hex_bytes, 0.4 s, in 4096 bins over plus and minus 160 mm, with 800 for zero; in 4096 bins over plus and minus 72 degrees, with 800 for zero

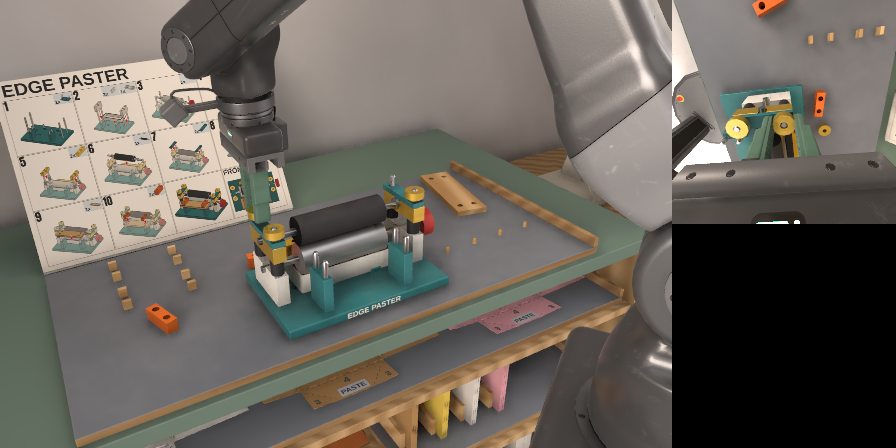R -116 357 709, 0 100 0, -44 0 90, 24. Base. Camera 1319, -2 48 88, 100 4 0

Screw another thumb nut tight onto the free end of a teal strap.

7FF7FB804800800D88D58800800800
